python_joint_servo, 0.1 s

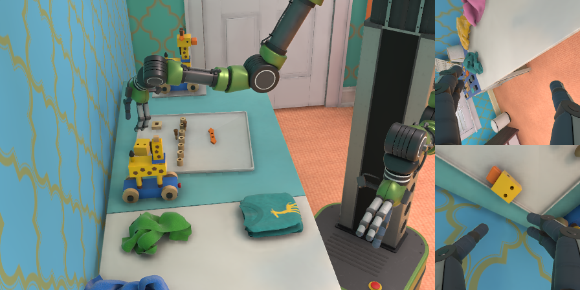R joints 39 23 83 -38 -76 -111, 508 -657 147, 18 -18 -97, 26 96 -13, 58, tips 0 -38 146, 12 37 147, -12 37 146. L joints 0 6 112 0 -109 0, 600 221 178, 75 0 -66, -66 0 -75, 126, tips 0 75 145, 12 -74 147, -12 -74 147. Torso joints 622. Base. Camera 1478 479 1029, -65 -52 -56, -61 79 -4
right.servo_j([0.683, 0.404, 1.457, -0.667, -1.324, -1.937])
right.gripper.move(0.058)
right.move_thumb(0.000, -0.038, 0.146)
right.move_index(0.012, 0.037, 0.147)
right.move_middle(-0.012, 0.037, 0.146)
left.servo_j([0.002, 0.103, 1.949, 0.000, -1.903, -0.003])
left.gripper.move(0.126)
left.move_thumb(0.000, 0.075, 0.145)
left.move_index(0.012, -0.074, 0.147)
left.move_middle(-0.012, -0.074, 0.147)
torso.move(0.622)
base.move(0.000, 0.000, 0.000)

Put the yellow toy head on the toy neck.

right.servo_j([0.713, 0.391, 1.452, -0.581, -1.230, -2.155])
right.move_thumb(0.000, -0.038, 0.145)
right.move_middle(-0.012, 0.037, 0.147)
